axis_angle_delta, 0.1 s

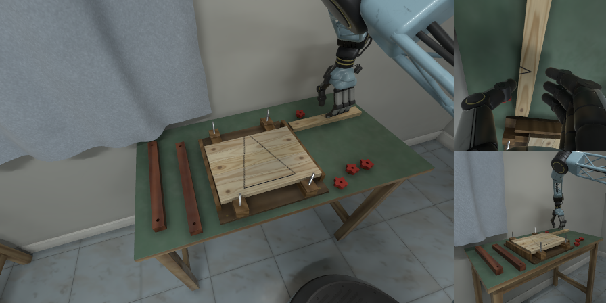R 698 -391 852, -2 1 -100, -98 21 3, 54, tips 0 -40 176, 30 38 178, 0 37 178, -30 37 178. Base. Camera 330 337 1385, 58 -34 -74, -56 -83 -5

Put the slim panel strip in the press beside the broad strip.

position: -0.2 -1.2 -1.2; rotation: 0.05 0.08 -1.00 5.5; gripper: 5.3; thumb: 0.0 0.0 0.0; index: 0.0 -0.1 0.0; middle: 0.0 0.0 0.0; ring: 0.0 0.0 0.0
base: 0.0 0.0 0.0
